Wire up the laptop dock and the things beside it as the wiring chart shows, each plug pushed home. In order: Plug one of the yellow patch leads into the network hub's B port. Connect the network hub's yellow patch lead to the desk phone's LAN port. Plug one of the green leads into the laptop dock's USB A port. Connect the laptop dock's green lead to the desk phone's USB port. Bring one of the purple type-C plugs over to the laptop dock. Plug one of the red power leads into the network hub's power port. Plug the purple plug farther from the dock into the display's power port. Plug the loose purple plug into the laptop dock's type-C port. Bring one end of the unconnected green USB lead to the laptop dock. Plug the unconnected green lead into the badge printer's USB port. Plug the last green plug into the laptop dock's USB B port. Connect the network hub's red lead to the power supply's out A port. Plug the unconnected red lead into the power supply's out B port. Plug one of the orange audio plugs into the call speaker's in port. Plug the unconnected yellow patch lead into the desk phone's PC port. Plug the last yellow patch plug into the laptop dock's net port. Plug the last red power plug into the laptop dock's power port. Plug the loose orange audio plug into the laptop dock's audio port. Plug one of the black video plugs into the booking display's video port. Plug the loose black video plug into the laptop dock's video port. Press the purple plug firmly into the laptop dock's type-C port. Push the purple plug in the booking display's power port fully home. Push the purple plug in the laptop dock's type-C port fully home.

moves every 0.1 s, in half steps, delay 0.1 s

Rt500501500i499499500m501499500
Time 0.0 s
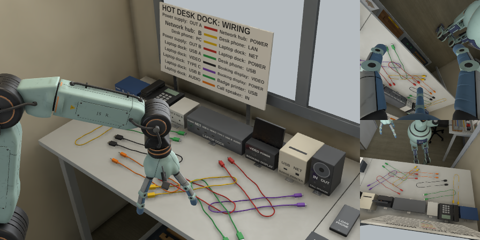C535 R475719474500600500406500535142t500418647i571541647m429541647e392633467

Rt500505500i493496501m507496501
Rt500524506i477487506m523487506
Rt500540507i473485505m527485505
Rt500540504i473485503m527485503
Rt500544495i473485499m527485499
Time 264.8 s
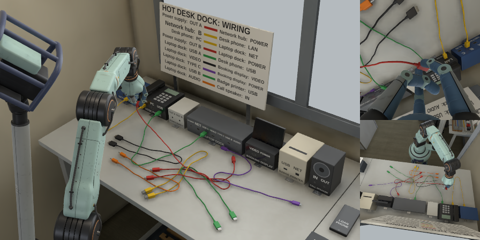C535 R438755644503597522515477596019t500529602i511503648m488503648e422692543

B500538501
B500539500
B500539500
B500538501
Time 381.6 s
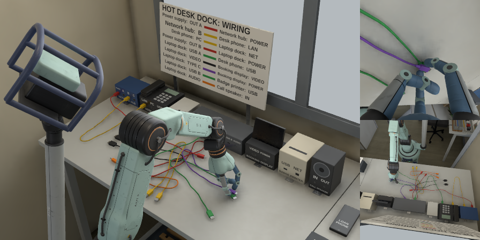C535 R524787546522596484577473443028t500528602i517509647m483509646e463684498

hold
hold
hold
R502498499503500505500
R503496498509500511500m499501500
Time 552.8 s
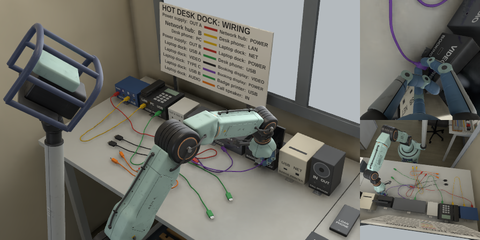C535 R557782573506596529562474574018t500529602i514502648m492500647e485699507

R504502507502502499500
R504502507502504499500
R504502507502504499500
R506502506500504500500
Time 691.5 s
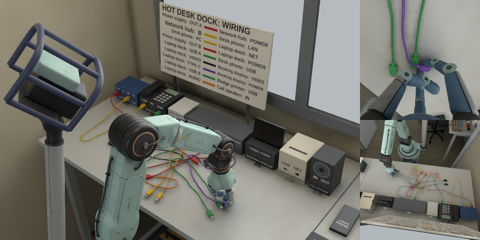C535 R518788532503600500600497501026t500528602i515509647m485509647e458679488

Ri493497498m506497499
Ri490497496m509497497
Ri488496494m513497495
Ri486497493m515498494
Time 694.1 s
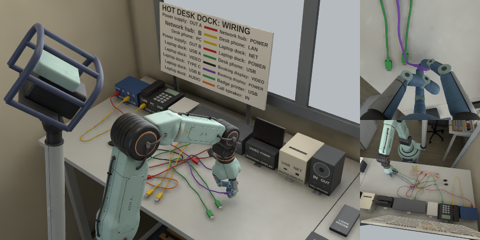C535 R523781538503600500600497504020t500529602i511504647m488506648e460680490

R533498536504474495500
R532498535503472494500
R530498531505470493500
R530500531506468494500
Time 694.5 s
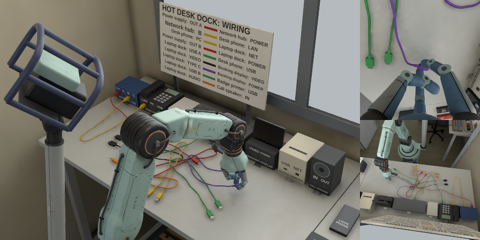C535 R531780546506600502597493521020t500528602i511504647m488506648e465683494

R532498530506468494500
R532500530506468494500
R530502531506470494500
R530502531506472494500
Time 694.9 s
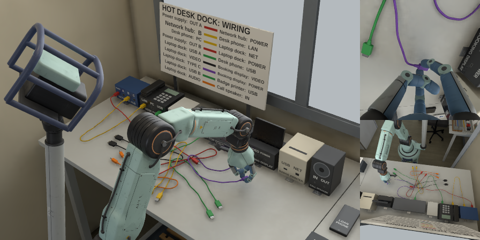C535 R538780553509599508589488544020t500529602i511504647m488506648e469686497

R532502535504472495500
R534504534505476497500
R534504538505482497500
R534504538503488498500
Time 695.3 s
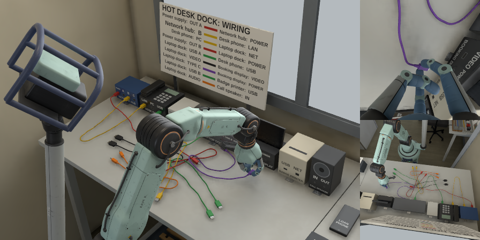C535 R545781560510599514577484561020t500529602i511504647m488506648e474690501

R531506537502494499500
R527504535
R522502529
R518504522
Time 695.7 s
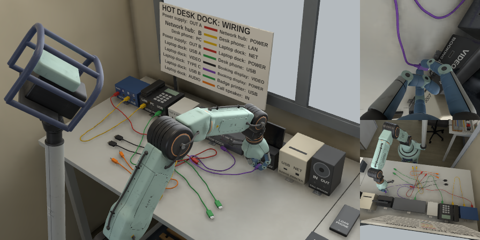C535 R552781568509598516574482565020t500528602i511504647m488506648e480696506

R511502515
R505500509
hold
R501500502
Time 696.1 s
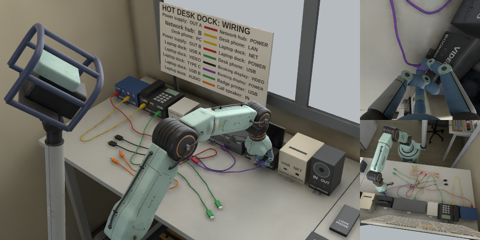C535 R554782572510598516574482565020t500529602i511504647m488506648e483700509

hold
hold
hold
hold
hold
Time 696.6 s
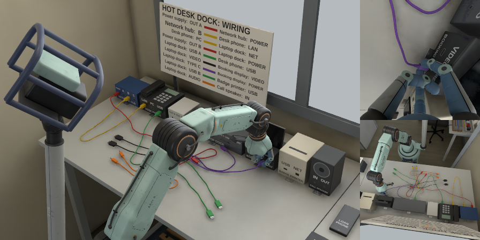C535 R555782572510598516574482565020t500528602i511504647m488506648e483700509

R502500499501498497500
R502502499504498495500
R500502500505498497500
R502500499505496497500
R502500499506496494500
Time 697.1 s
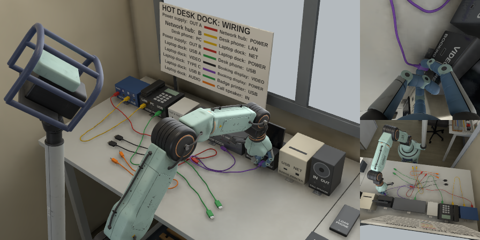C535 R555782572512598518572479566020t500529602i511504647m488506648e482699508

R502500499506498494500
hold
hold
R501498502
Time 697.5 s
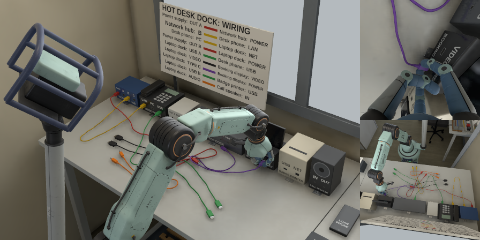C535 R555782572514597522570475566020t500528602i511504647m488506648e481697507

R502498503
hold
R502502503
hold
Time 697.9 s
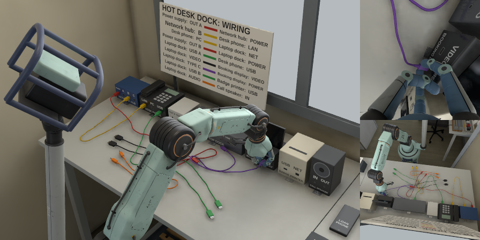C535 R555782573514597522570475566020t500529602i511504647m488506648e481697507

R501500502
R504500502
hold
hold
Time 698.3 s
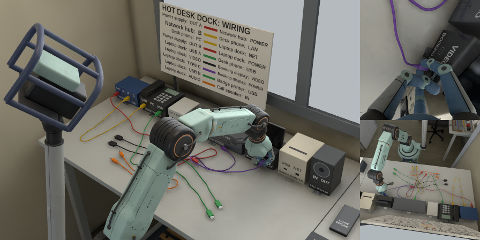C535 R556782573514597522571475566019t500529602i511503647m488506647e482698507

R501500502
hold
hold
hold
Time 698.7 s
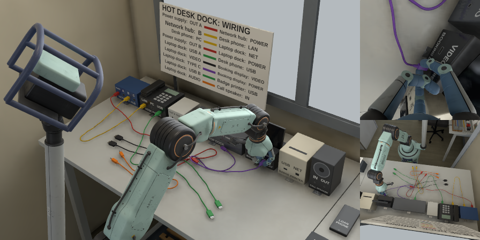C535 R556782573514597522571475566019t500528602i511503647m488505647e482698507

R501502502502496499500
R503502501503492498500
R504500500503490498500
R504500502503492498500
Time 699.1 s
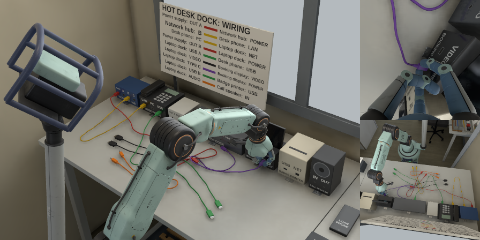C535 R556782573514596523568473568019t500529602i511503647m488505647e482697507

R502500503502498496500
R500500504504504495500
R499500505505506497500
R499500505503508498500
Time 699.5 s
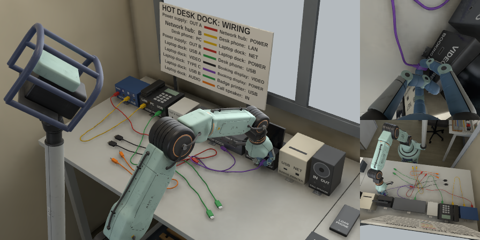C535 R556782573516595526566470568019t500528602i511502647m488504647e481696506

R499500505503508498500
R499502505503506498500
R502502503503500498500
R504500502501492497500
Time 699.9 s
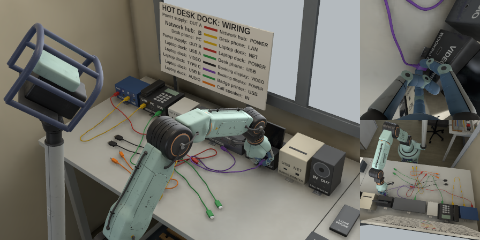C535 R556782574519594527570468564019t500529602i511502647m488504647e480695506

R504500502502492499500
R504500502502492499500
R503500501500496500500
R501500502500500500500
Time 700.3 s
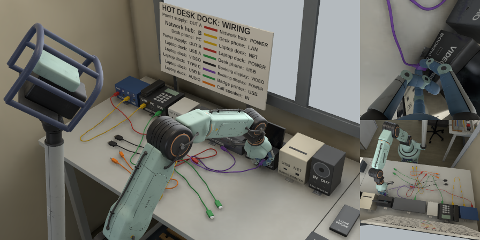C535 R556782574518594529566466567019t500529602i511502646m487503647e480695505

R502500503500502500500
R502500503
hold
hold
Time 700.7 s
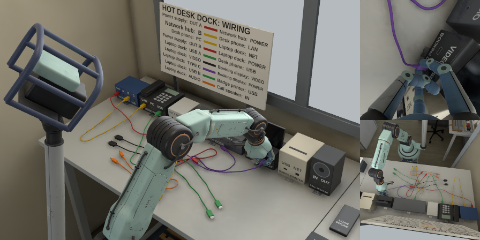C535 R556782574518594529566467567019t500528602i511501646m487503647e480695505

R503502501503496498500
R503502501506494494500
R503500501508494493500
R503498501508494493500
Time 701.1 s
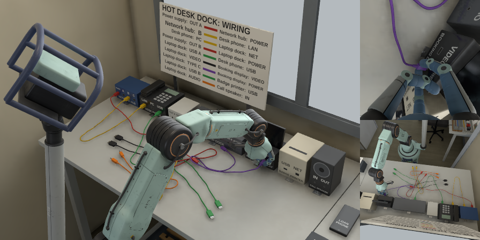C535 R556782573519593531564464568019t500529602i511501646m487503647e479695505

R501500502506498494500
R499500503507504496500
R499500505509506495500
R499500505508506493500
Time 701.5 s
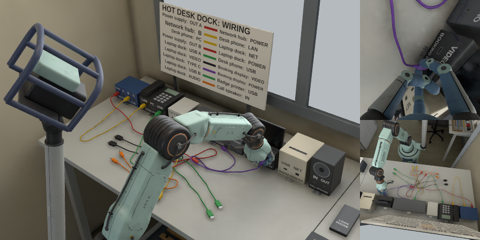C535 R556782573523591535562458566019t500528602i511501646m487503647e478693503

R499500505508506493500
R499500505506506494500
R500500504505500497500
R504500502505496497500
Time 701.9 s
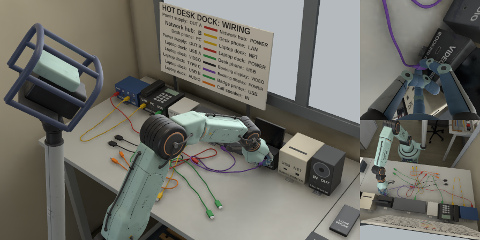C535 R556782574528588539563453561019t500529602i511501646m487503647e475691502

R504500500503494498500i496507500m504506500
R504498502502494499500i494510500m506509499
Ri492513500m509512499
Ri489510498m512510497
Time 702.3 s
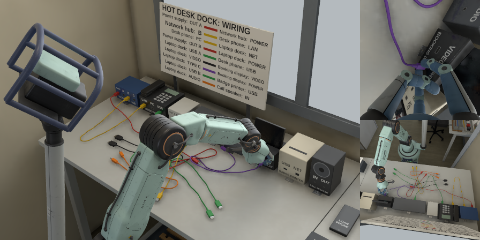C535 R556782574528587542560450562021t500529602i511506648m487506648e476691501

Ri493502498m508502498
Ri500494499m500494499
Ri502492499m498492500
Ri502493499m497493500
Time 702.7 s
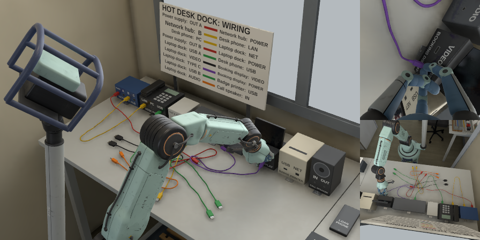C535 R556782574528586542560450562022t500528602i506512647m493513647e476691501

hold
Ri501498500
R499500498
R497498495
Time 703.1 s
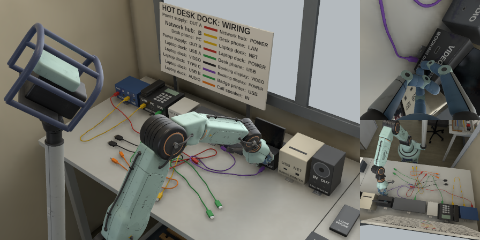C535 R556782574528586542560450562017t500529602i508505647m490506647e476691501

R493496492498500501500
R489494490493502504500
R491492492486502508500
R493492492479504512500
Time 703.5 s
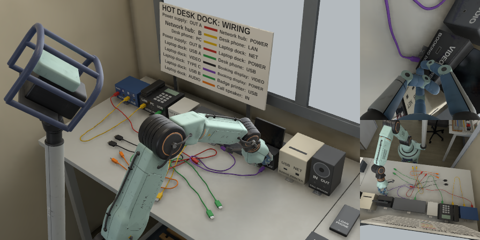C535 R555781572527588540561453563017t500528602i509505647m490506647e475690501

R495492496473504518500
R496490498472504519500
R498490497474506515500
R498490497478506513500
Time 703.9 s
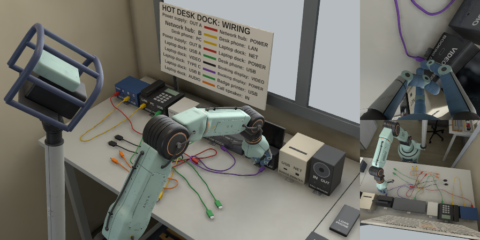C535 R553779571517596523567472568017t500528602i509505647m490506647e478694505

R499492498484502509500
R499496498491500505500
hold
R500500500498502501500
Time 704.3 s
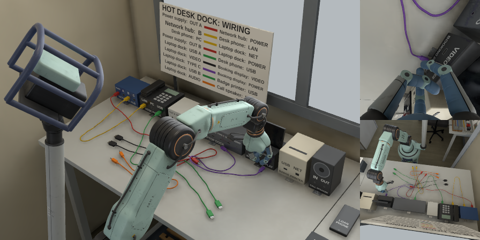C535 R553778570510599511570485569017t500529602i509505647m490506647e481698508

hold
hold
Ri504503500m495503500
Ri508505500m493504500
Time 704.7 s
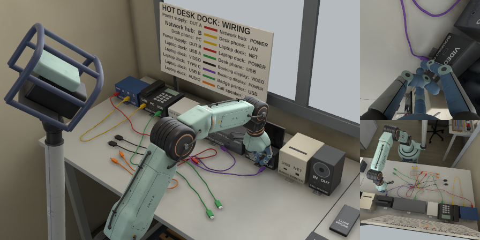C535 R553778570510599510571486569017t500528602i509505647m490506647e482698509

hold
hold
Ri502501500
hold
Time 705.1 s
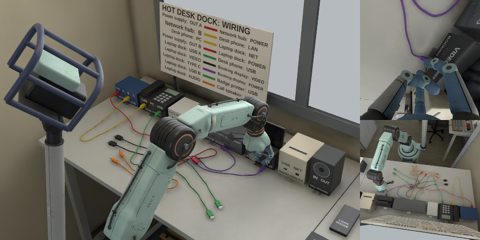C535 R553778570510599510571486569028t500529602i516510647m484510647e482698509

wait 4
R500502500
R501506502500498500500
R504514502498496501500
R504518502497494502500
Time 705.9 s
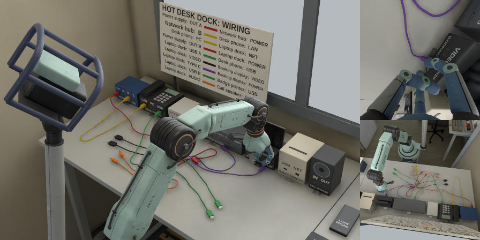C535 R553778570510599510571486569028t500528602i516510646m483510647e482699509

R504522502498492504500
R505522504498490504500
R505520504497490502500
R505522504497490502500
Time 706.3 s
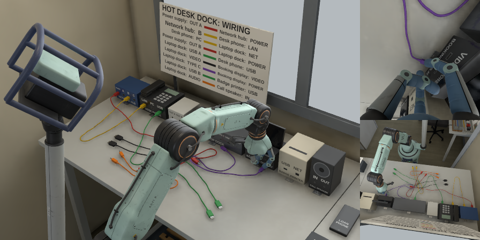C535 R554783571507599508567489574028t500529602i516510646m483510647e484702511

R505520504497492502500
R504516502498496501500
R501512502498498501500
R500506500
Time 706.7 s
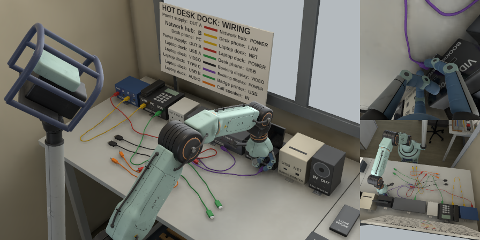C535 R555787571505600506563492578028t500528602i516510646m483510647e487705513

hold
R500500500
hold
hold
hold
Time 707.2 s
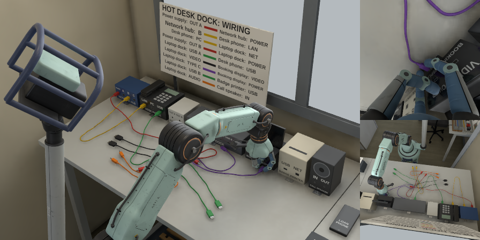C535 R555788571505600506562492578028t500529602i516510646m483510647e487706513

R500504500
R501506502
R501506502503500501500
R500504500
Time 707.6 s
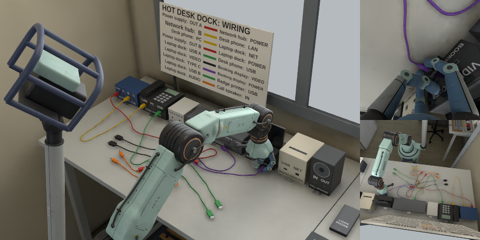C535 R555789572505600506562492578028t500528602i516510646m483510647e487706513

R501502497500500500500
R500504500
hold
R500500500
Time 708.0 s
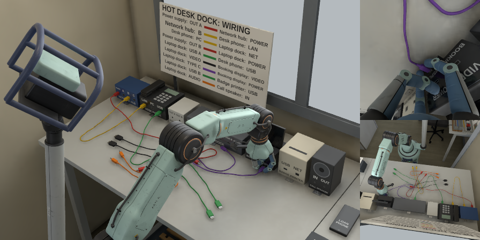C535 R555789571505600507562492578028t500528602i516510646m483509647e487706513

Rm501500500
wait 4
R500498500m499500500
hold
R503498501
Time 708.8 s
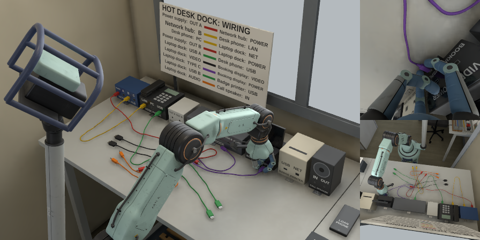C535 R555789571505600506562492578028t500528602i516510646m484509646e487706513

hold
R500500500
hold
Ri494496500m505497500
hold
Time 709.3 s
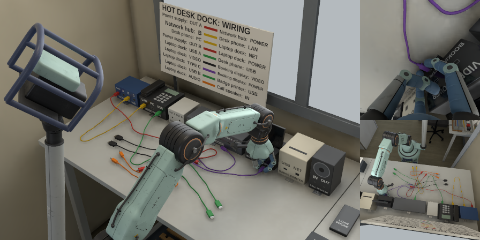C535 R555789571505600506562492578028t500529602i516509646m483509647e487706513

Ri495497500
Ri496498500m503499500
Ri494498499m505499499
Ri492497498m507498498
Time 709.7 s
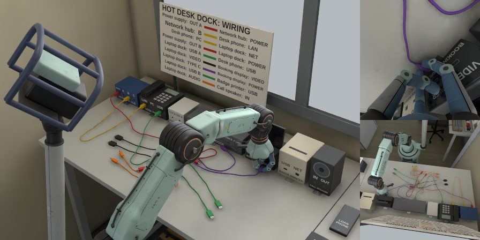C535 R555789572505600507562492578022t500528602i512506648m486507647e487706513

Ri491497496m509498497
Ri490498495m510498496
Ri489498494m511498496
hold
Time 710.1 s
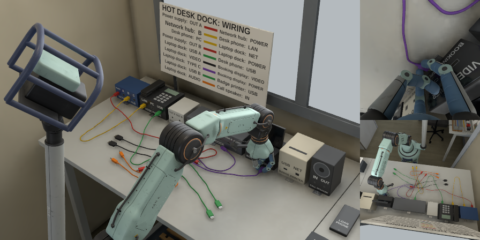C535 R555788571505600507562492578020t500528602i511505647m487507647e487706513

hold
R497498495
R492496491500502500500
R486494485500512500500
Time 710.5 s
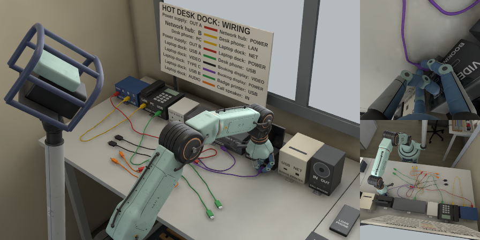C535 R554788571505600506563492578020t500528602i510505647m487507648e487705513

R484492481500524500500
R485494483500534500500
R487496486500538500500
R487498486500538500500
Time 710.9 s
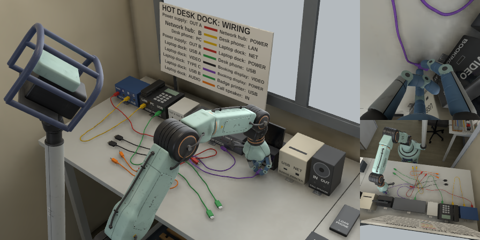C535 R551787567506600505577492563020t500528602i510505646m487507648e484701510

R487496486500538500500
R488498488500534500500i503502501m497501500
R490498487500530500500m495501501
R492498491500520500500
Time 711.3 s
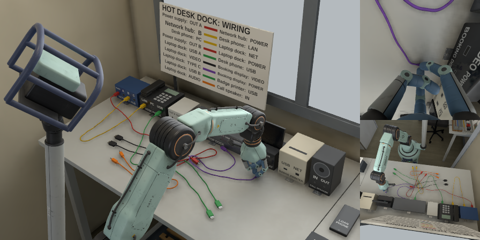C535 R549787564508600504591491540016t500529602i507505645m491506646e481698509

hold
Ri501500501
R500500500i504502501m495503500
Ri507503500
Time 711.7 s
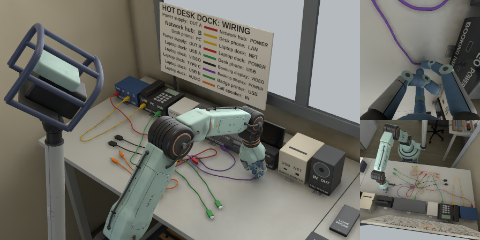C535 R548786563508600503593491535020t500528602i510506646m488507647e480697508

Ri506503500
hold
hold
hold
hold
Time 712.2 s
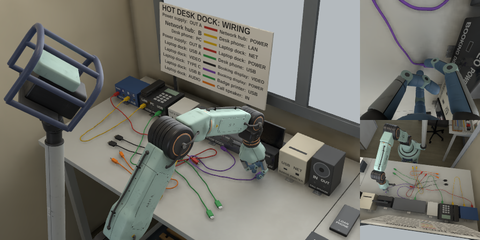C535 R548786563508600503593491535028t500529602i517509647m483509647e480697508

hold
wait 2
R503498501500492500500
R506498503500482500500
R508498502500476500500
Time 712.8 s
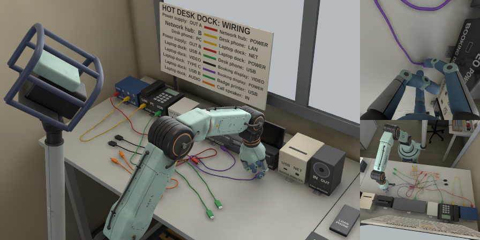C535 R548786564508600504592491539028t500529602i517510647m483509647e480697508

R508498502500478500500
R504498500500488500500
R502500499500496500500
R500500500
